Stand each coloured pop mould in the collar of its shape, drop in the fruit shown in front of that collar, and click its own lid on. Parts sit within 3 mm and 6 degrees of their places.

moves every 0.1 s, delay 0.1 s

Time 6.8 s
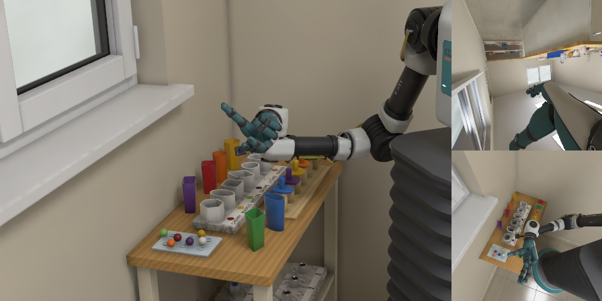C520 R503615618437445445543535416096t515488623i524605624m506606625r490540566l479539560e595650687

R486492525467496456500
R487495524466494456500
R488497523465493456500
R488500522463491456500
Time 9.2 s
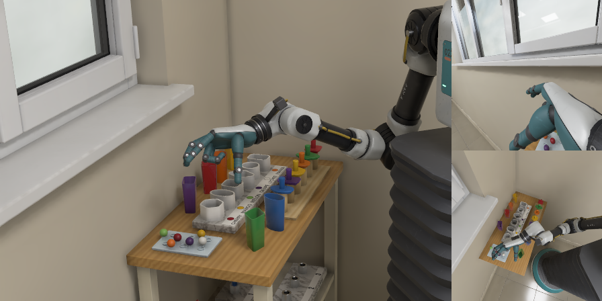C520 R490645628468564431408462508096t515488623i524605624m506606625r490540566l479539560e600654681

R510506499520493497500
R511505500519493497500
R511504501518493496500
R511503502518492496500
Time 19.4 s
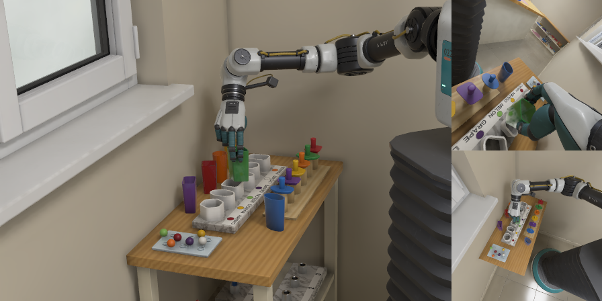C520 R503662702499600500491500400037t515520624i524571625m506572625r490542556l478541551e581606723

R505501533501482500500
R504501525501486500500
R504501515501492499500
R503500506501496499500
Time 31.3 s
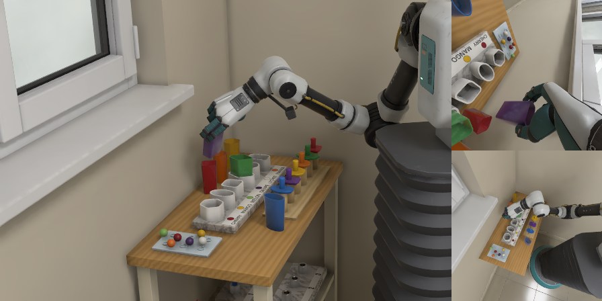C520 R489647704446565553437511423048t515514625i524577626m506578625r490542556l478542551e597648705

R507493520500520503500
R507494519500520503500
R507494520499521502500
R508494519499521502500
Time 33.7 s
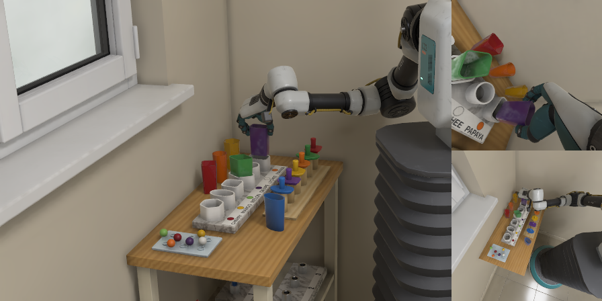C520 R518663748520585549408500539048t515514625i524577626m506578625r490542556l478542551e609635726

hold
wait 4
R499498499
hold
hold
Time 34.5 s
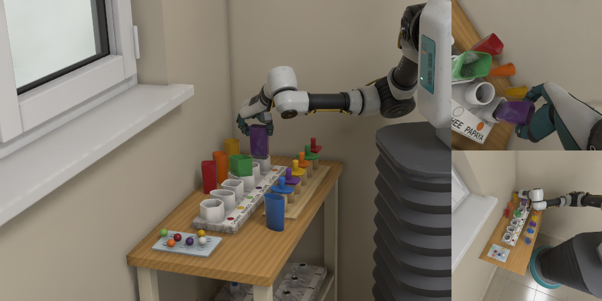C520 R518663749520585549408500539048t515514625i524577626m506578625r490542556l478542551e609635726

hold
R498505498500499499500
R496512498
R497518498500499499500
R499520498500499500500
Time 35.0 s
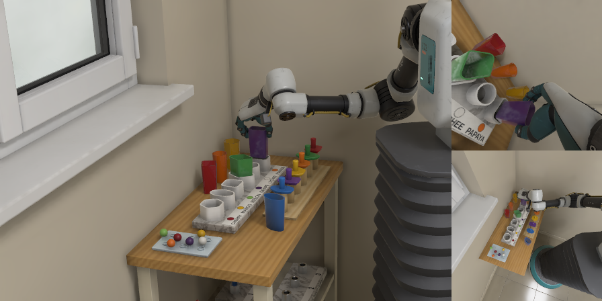C520 R517666749520585549407501538048t515514625i524577626m506578625r490542556l478542551e608637723

R500519499
R501516499
R501509499
hold
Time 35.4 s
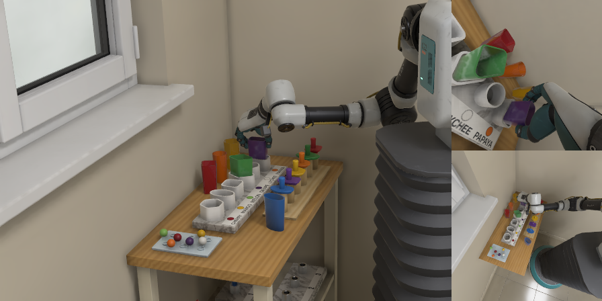C520 R517674749520585549407501537048t515514625i524577626m506578625r490542556l478542551e609641719

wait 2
Rt501506500i500497500m500497500
R500498499t501500500i500499500m500499500
Rt500498500i500502500m500502500
R500495499t500496500i500504500m500504500
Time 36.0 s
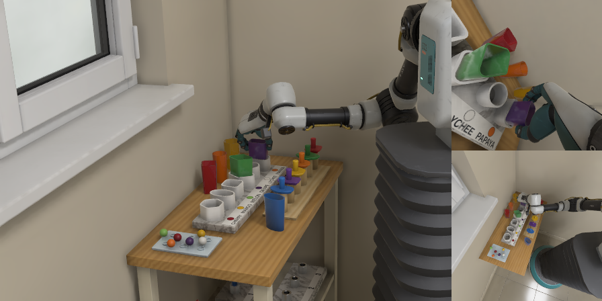C520 R517674748520585549407501537050t515513625i524578626m506578626r490542556l478542551e609642718

R500487499t500494500i500508500m500508500r500499502l500499501
R500478497500499500500l500498504
R501475487498495501500t500498500i500504500m500504500r500499506l500499503
R503478476496491501500l501499505
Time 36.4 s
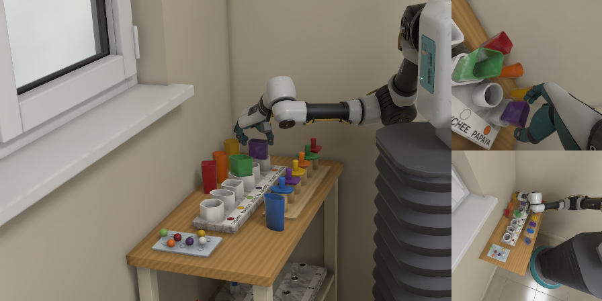C520 R517669748519585549407501536063t515507625i524585626m506585626r490541558l478540553e609640721

R504484465494486502500l501499504
R505490459493484502500r500500502l501499504
R505494456492483501500r500500502
R504497456492483501500r500500502l500500502
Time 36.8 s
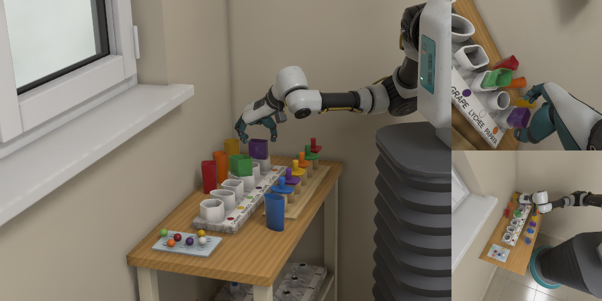C520 R518664734508589545402500518063t515508625i524586626m506586626r490540563l479539558e614634727

R504498456491482500500r500500502
R504499456491482500500r500500502
R504498456492482500500
R503499456492483499500
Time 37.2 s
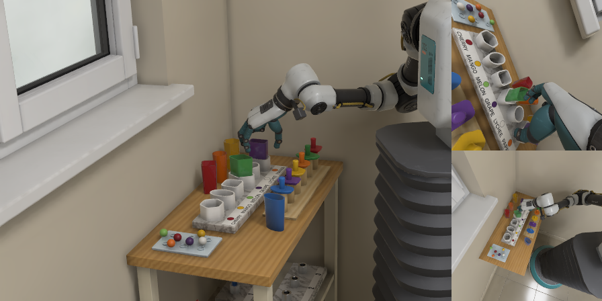C520 R520664717498594535400500493063t515508625i524586626m506586626r490540565l478539560e618632728

R503499456492483498500
R502499456491482498500
R503499456492482498500
R503498456492482497500
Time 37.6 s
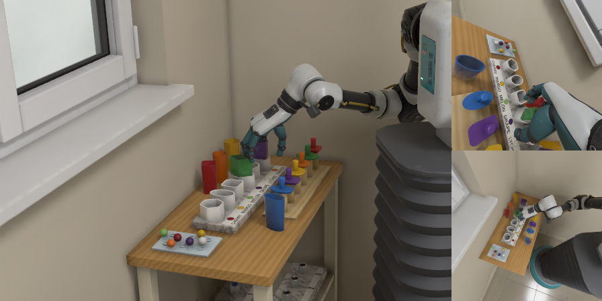C520 R521664699493597523405500469063t515508625i524586626m506586626r490540566l478539560e619638722

R503499456492483496500
R502499456492483496500
R502500456493482496500
R502500456493482496500
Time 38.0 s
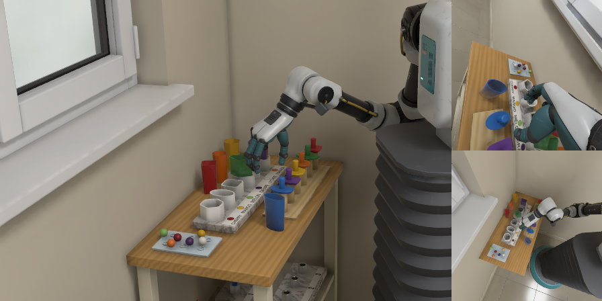C520 R522664682493599511415500447063t515508625i524586626m506586626r490540566l478539560e615648710

R502503457494483495500
R502506460494485495500
R502509469495488496500
R501511480497492497500
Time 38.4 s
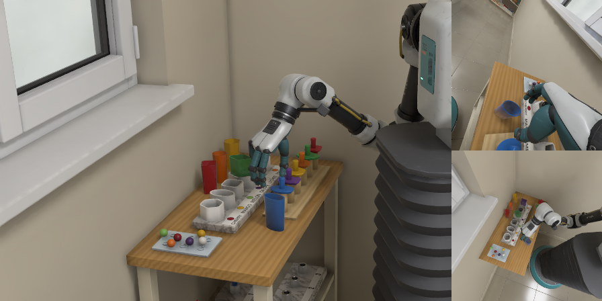C520 R523666665498600502429500429063t515508625i524586626m506586626r490540566l478539560e608656690

R501508490499496498500
hold
hold
hold
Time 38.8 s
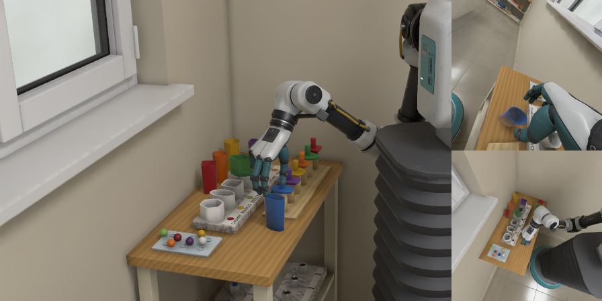C520 R524669662500600500433500425063t515508625i524586626m506586626r490540566l478539560e607658684

hold
R501504500500501500500t500504500i500496500m500495500
R502510500500503500500
R502513500i500496500m500495500
R502513499t500503500i500496500m500496500
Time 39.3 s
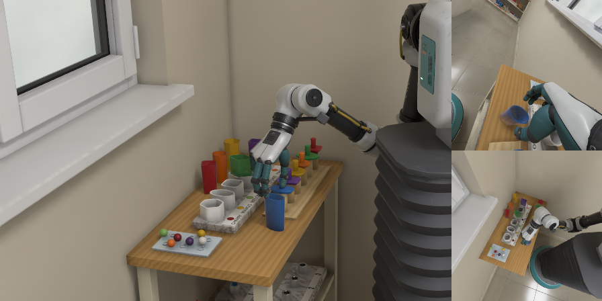C520 R524672662500600500431500427056t515511625i524582626m506582626r490540566l478539560e609658684

R501513499t500504500
R500513499t501506499i500497499m500496499l500500499
R500513499t500502500i500499500m500499500l501500500
R500511499
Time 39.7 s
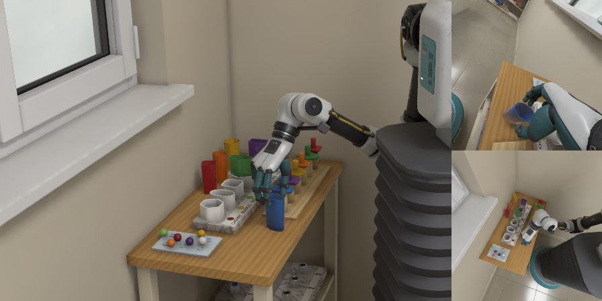C520 R524677662500600500431500427047t515516624i523578625m506578625r490540566l478539559e612658682

R500507499m500501500
hold
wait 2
Rt500506500i500494500m500495500
hold
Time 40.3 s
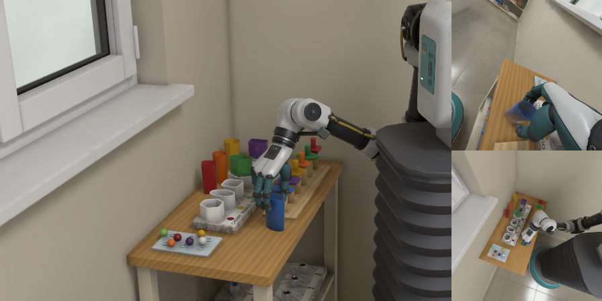C520 R524680662500600500431500427049t515515625i524579626m506578625r490540566l479539560e613658682

Ri500494500m500495500
Rt500505500i500494500m500495500
Rt500505500i500494500m500495500
Rt500505500i500494500m500495500
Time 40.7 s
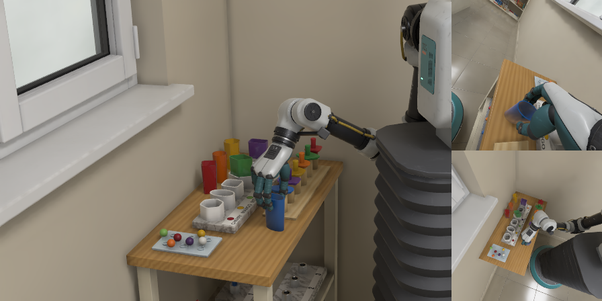C520 R524680662500600500431500427036t515521625i524572626m506572625r490540566l479539560e613658682

Rt500505500i500494500m500495500
Rt500500499i500499499m500498500
Rt501506499i500497499
Rt501511497i499495498m500498498r500500497l500500498
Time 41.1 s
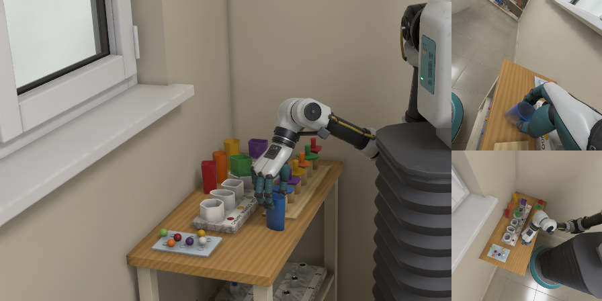C520 R524680662500600500431500427030t515523625i524567626m506568626r490540566l479539560e613658682

Rt501515497i499493499m500496498l500500497
Rt501513497m500495498r500500497
Ri499493498r500500497l501500497
Rr500500497
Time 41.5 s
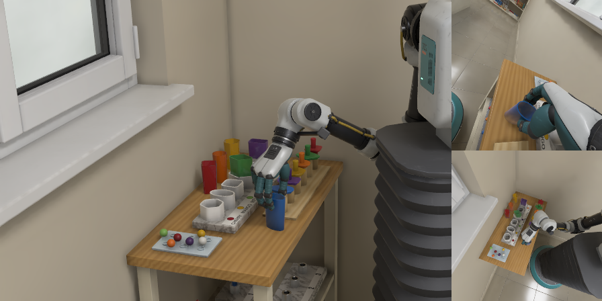C520 R524680662500600500431500427029t515525624i524568626m506568625r490540563l479539557e613658682

R500493499l501501498
R499482499r500500497l500500498
R494470503500499500500
R486462509500496500500r500501497l500500498
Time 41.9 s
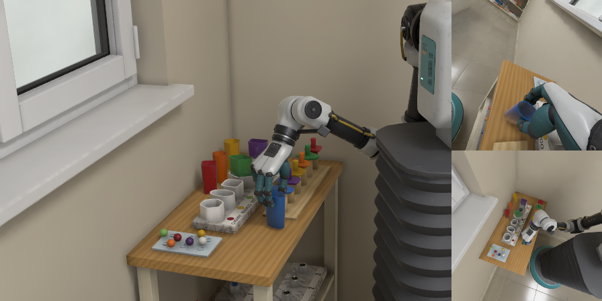C520 R524677662500600500431500427028t515525624i524568625m506568625r490540560l479540555e612658682

R477464517500492500500
R467472524500489500500
R461483529500488500500r500501498l500501499
R458491531500487500500
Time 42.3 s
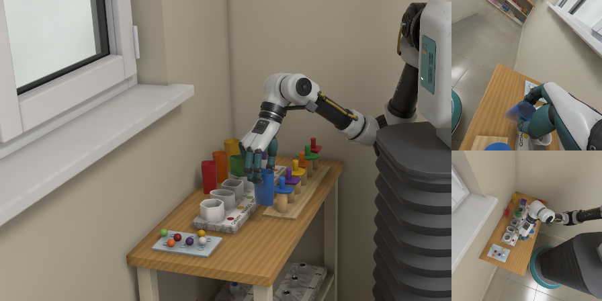C520 R516664668500600500439500421028t515525624i524568625m506568625r490541558l479540553e598652698

R459496531500487500500
R460498529500487500500r499501499l500501499
R467500524500489501500
R475501518500491501500
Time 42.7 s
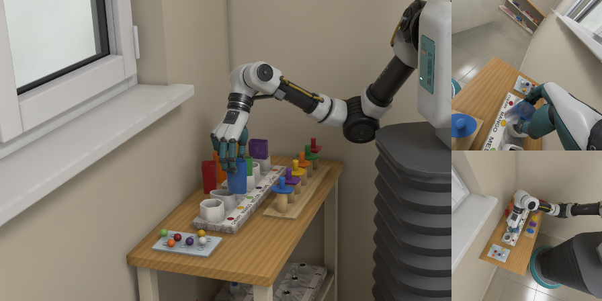C520 R499663681501600500454500411028t515525624i524568625m506568625r490542556l478541552e581643705

R486501511
hold
R500498500
hold
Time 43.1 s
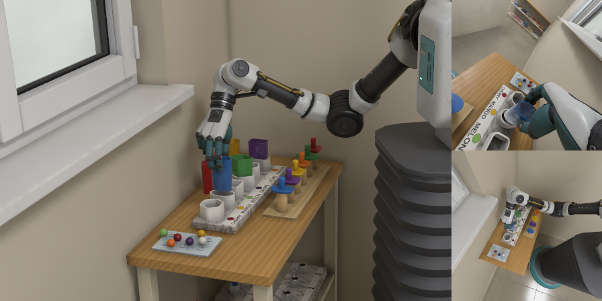C520 R492663687500600500461500408028t515525624i524568625m506568625r490542556l478542551e574639704

hold
hold
R501499499500499500500
R501502499500500500500
R500509498501501500500
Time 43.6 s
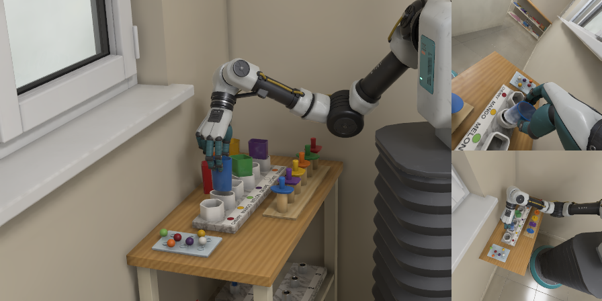C520 R492663687500600500461500408028t515525624i524568625m506568625r490542556l478542551e574639704

R500516498501502500500
R500520498
R501519500
R501517499
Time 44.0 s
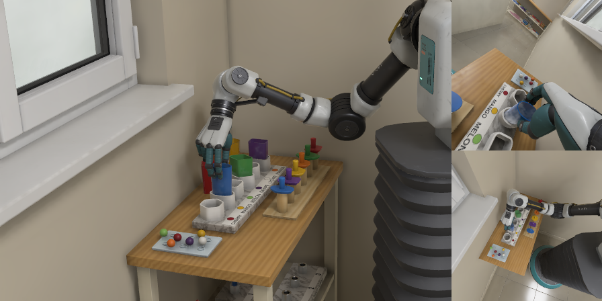C520 R492669687500600500460501408028t515525624i524568625m506568625r490542556l478542551e574641702

R501511499
R501505499
hold
hold
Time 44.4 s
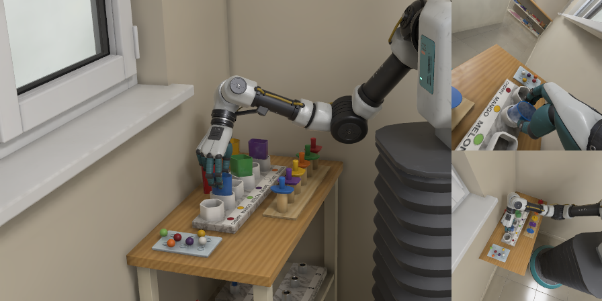C520 R492675686500600500460500408028t515525624i524568625m506568625r490542556l478542551e575642700

R501498499t501506499i500496499m500497499
R501497499t501500500i500499500m500499500
Rt500498500i500502500m500502500
R501495499t500496500i500505500m500505500
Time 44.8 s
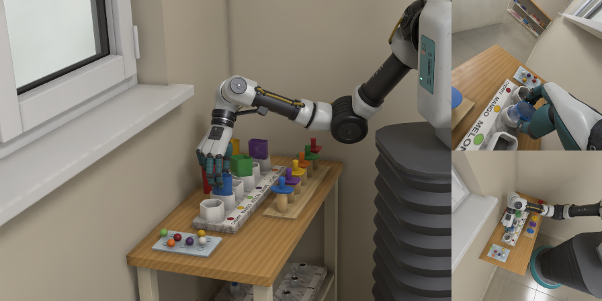C520 R492675686500600500460500408030t515523624i524568625m506568625r490542556l478542551e575642701

R501486499t500490500i500512500m500511500r500499502l500499501
R500477502500499501500t500488500i500513500m500513500r501497503l501497503
R498475512501496504500t500491500m500509500r500498506l501498505
R496478524503492507500t500496500i500504500r500499504
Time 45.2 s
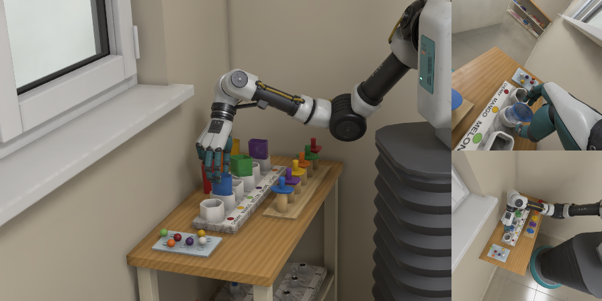C520 R491669687499600501461500408052t515513625i524580626m506580625r490540558l478539553e575641702

R495485536504489510500r500500503
R493491542504487512500r500500502l500500502
R492495546503486514500r500500502
R492498545502486514500r500500502l500500502
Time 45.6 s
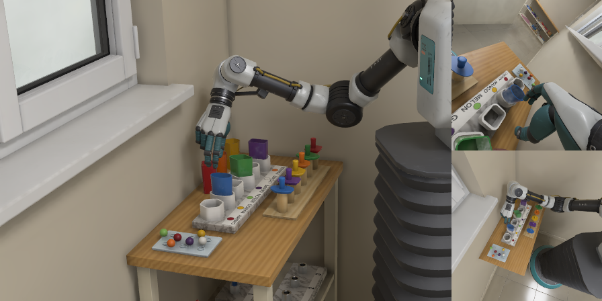C520 R488664702484599504476500403056t515511625i524582626m506582625r490540562l478539557e574635711

R493502544502486513500r500500502
R494505541502487513500r500500502l501500502
R495509531501490510500r500500502
R497512520501493507500
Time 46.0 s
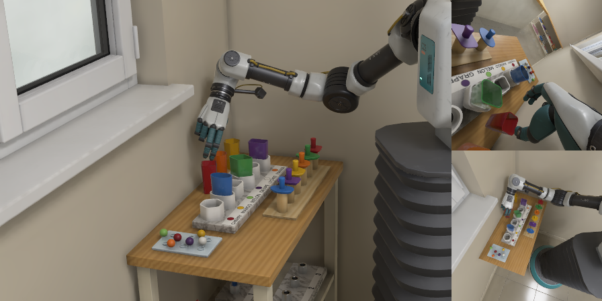C520 R484666720466594502494500400056t515511625i524582626m506582625r490540565l479539559e574627719

R499508509
hold
hold
hold
hold
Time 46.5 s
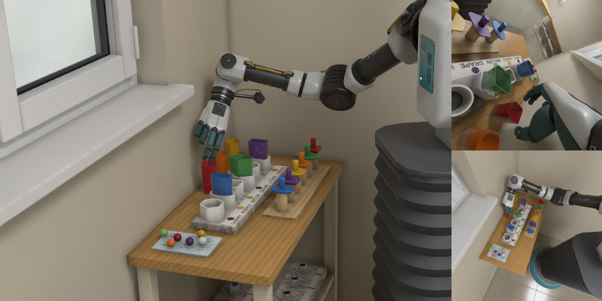C520 R483669723462593501498500400056t515511625i524582626m506582625r490540566l479539559e572626719

hold
R502498499
hold
hold
R502498499
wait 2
R501510499
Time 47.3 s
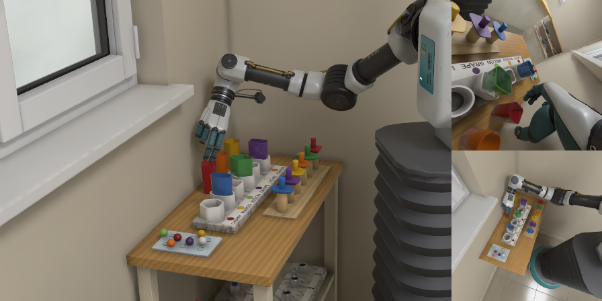C520 R484669724463593501498500400056t515511625i524582626m506582625r490540566l479539559e573626720

R500521499500499500500
R500527498
R500522498
R501513499
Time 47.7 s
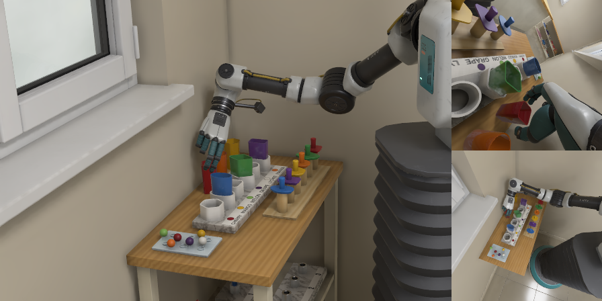C520 R483677723463593500499500400056t515511625i524582626m506582625r490540566l479539559e571627717

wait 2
R502498499
hold
Rt500505500i500495500m500495500
hold
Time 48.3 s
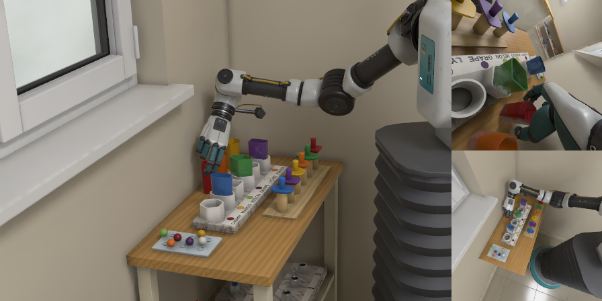C520 R484680723463593500499500400056t515511625i524582626m506582625r490540566l479539559e571628716

Rt500505500i500495500
Rt500504500i500495500m500495500
Rt500504500i500495500m500495500
Rt500504500i500494500
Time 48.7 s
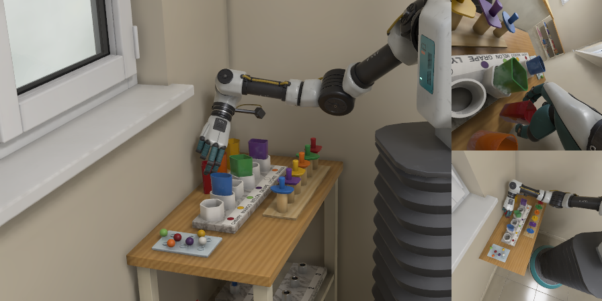C520 R483680724463593500499500400046t515516625i524577626m506577625r490540566l479539559e571628716

Rt500504500i500494500m500495500
Rt500505500i500494500m500495500
Rt500500499i500499500
Rt500505499i499498499m500500499
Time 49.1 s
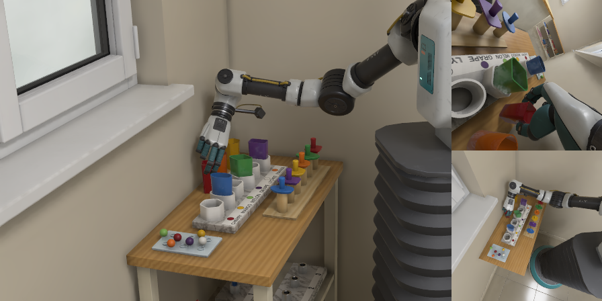C520 R483680723463593500499500400038t515518625i524571626m506572625r490540566l479539559e571628716

Rt501510498i499496499m500498499r500501498l500500498
Rt501514498i499494499m500497499r500500497
Rm500495499l501500497
Ri499492498r500500497
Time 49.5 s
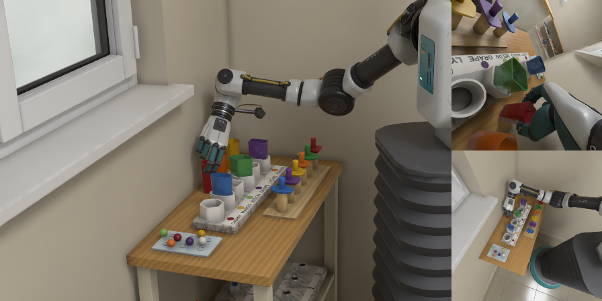C520 R484680724463593500499500400037t515520624i524571626m507572625r490540564l479539558e571628716

R501491499m499494498r500500497l501501497
R501479499
R502466498500504501500r500500497l500500498
R504459495500510500500m500495499l500500498
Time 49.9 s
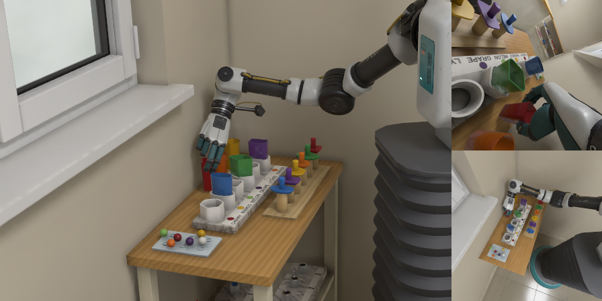C520 R483677724463593500499500400036t515520624i524571625m506571625r490540561l479540555e571627717

R507463493500516500500
R507474491500519500500i500493499r500501498l500501498
R507486490500519500500
R505493490500519500500
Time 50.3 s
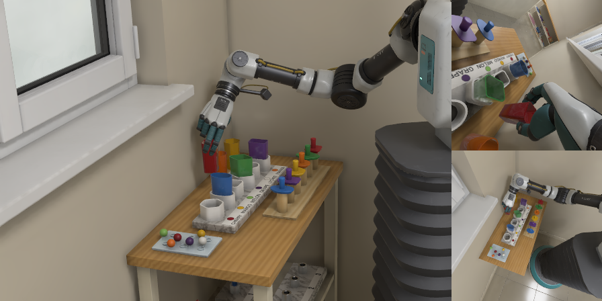C520 R485664722463593508480500402036t515520624i524571625m506571625r490540559l479540553e581627724

R505497490500520500500r499501499l500501499
R505498490500520500500
R506498490500520501500
R506499490500520501500r500501499
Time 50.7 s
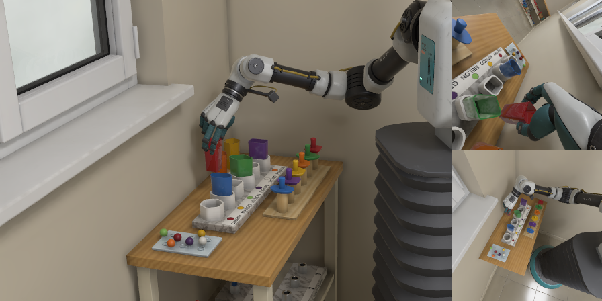C520 R487662719467593518455501411036t515520624i524571626m506571625r490541557l478541552e590629727

R506499490500520500500
R505499490500519500500
R505499490500519500500
R504499491500520500500
